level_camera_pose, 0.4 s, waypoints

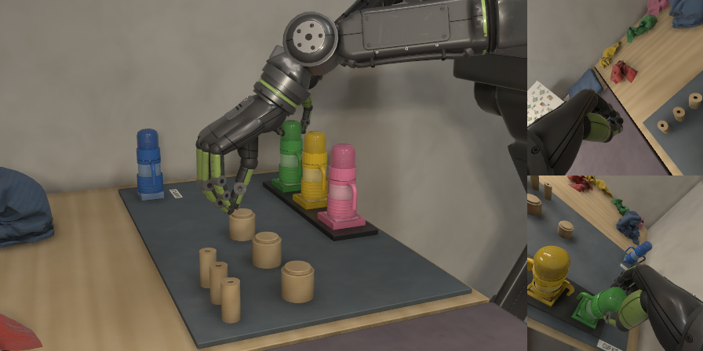R 63 306 1435, -1 100 -1, -94 -1 -35, 40, tips 14 18 124, 21 73 125, 3 73 125, -13 67 121, -28 69 109. L -46 253 756, 0 100 1, 98 0 19, 0, tips 15 -41 124, 21 -51 126, 4 -50 125, -13 -51 122, -28 -53 110. Base. Camera 470, 0 28 96, 100 1 0
R516577609499600499406499465040t500500500i500500500m500500500r500500500l500500500 L489563439500600501598500519000t500500500i500500500m500500500r500500500l500500500 B500500500

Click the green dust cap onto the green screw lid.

R516576609501600499406501465025t504540486i499478494m501486497 L488563439500600501598500519000t500496499i499503499m500501500
